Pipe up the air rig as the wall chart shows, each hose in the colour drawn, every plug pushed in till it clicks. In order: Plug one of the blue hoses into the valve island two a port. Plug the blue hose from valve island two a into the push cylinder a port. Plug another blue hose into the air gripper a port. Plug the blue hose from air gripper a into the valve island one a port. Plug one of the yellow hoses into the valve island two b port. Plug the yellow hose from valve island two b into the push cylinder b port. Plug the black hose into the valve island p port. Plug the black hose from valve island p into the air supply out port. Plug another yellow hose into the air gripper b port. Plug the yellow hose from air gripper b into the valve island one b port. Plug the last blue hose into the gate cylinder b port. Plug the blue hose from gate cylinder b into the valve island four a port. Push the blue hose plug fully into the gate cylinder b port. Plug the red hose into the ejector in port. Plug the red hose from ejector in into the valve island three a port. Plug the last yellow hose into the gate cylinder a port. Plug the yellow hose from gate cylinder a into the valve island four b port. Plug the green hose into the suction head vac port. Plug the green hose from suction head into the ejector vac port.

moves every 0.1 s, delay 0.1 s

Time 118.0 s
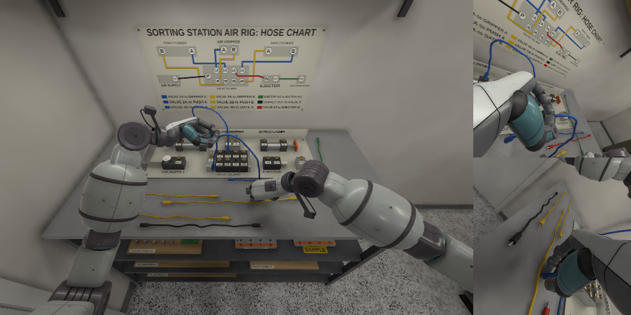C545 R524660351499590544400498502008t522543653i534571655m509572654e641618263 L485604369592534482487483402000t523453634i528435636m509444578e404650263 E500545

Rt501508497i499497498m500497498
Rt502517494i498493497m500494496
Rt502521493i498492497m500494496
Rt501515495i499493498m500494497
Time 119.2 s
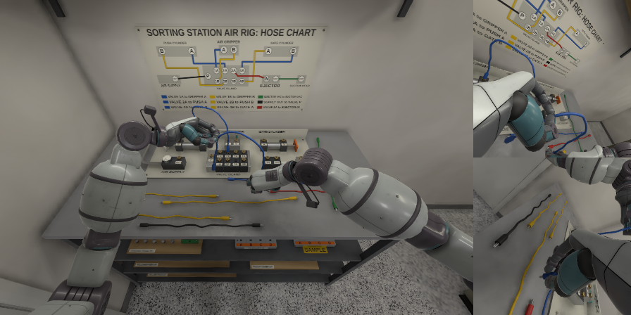C545 R524648355499590544400498502004t522546653i534570654m509570654e641615267 L485604369592534482487483402000t523453634i528435636m509444578e404650263 E500545

R494464535498500502500t501517494 L479502523507505495500
R491477545496500504500i498491497 L469503533509507493500e504495516
R489488551496500505500m499492496 L464503538511508492500e507493522
R489496554496500506500t501519493i498490496 L463503540512509491500
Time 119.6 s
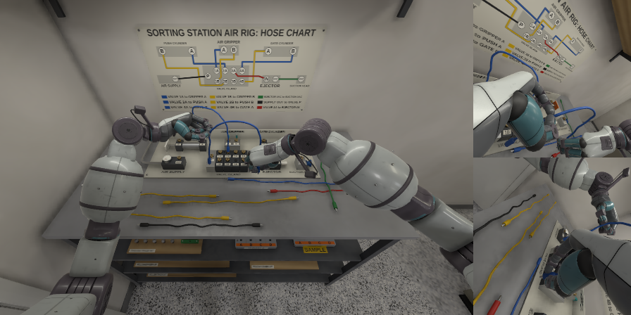C545 R521635370496591540400494502004t522546653i533570654m509570654e635612280 L475605379593529478478494403000t524453634i528435636m509444578e405649267 E500545

R489496554496499506500t501520492m499491495 L464503539512508491500
R489497553496499506500t501521492i498489495m500490495 L467502535510507492500
R489498552497500506500i498489496 L472502530509506494500
R487499552497500506500 L478501524507505495500
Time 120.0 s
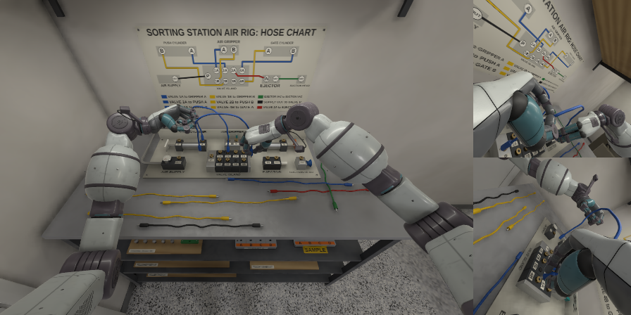C545 R516634391487593534401486501003t522547652i533570654m509570654e623613293 L461606393593522471467513406000t524453634i528435636m509444578e407643279 E500545

R485501551497500506500 L484501518505504497500
R480504549498500504500 L491501510503502498500
R476508546
R471510541501501500500
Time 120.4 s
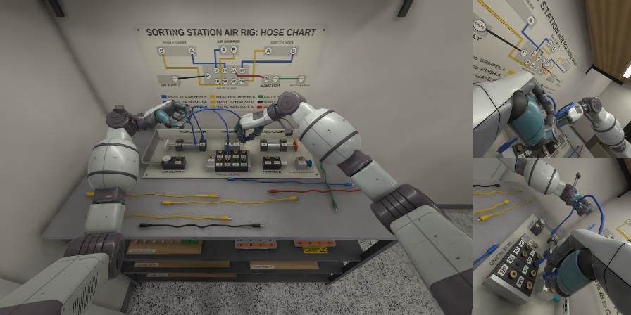C545 R508635412480594529402479502003t522547652i534569654m509570654e607612306 L455606400593519467464521409000t524453634i528435636m509444578e409638287 E500545

R469512537
R471512531
R476511527
R482509521
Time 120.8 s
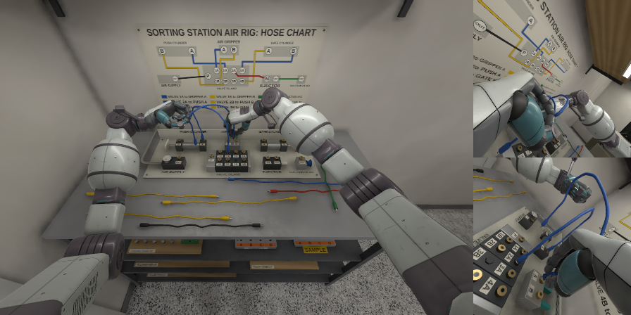C545 R496639427480594529402479502003t522547652i534569654m509570654e589609317 L455606400593520468464521409000t524453634i528435636m509444578e409638287 E500545

R487507515
R493504508
hold
hold
